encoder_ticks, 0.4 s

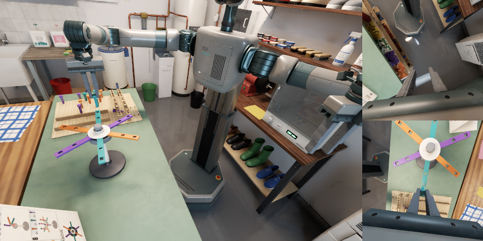R joints 88 41 -75 90 89 -104 162, 656 -269 1194, -1 0 -100, 92 -39 -1, 17. L joints 104 93 -77 119 -77 115 -106, 362 553 1272, -1 1 -100, -70 71 1, 44. Torso joints 864. Base. Camera 912 448 1595, -63 -49 -60, -67 74 10
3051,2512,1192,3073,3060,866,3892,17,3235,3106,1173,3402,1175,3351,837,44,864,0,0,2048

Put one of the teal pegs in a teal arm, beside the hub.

3042,2433,1188,3008,3035,882,3916,9,3236,3106,1174,3404,1177,3352,840,44,864,0,0,2048
